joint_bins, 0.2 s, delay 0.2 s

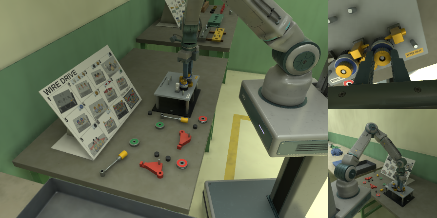R joints -1 46 -55 122 58 44 124, 367 -288 136, 0 0 -100, -60 -80 0, 24. Torso joints 595. Base. Camera 512 746 677, -3 -81 -58, -100 4 -1

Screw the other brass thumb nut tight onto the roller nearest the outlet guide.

128 128 128 128 128 128 128 1 128 128 128 128
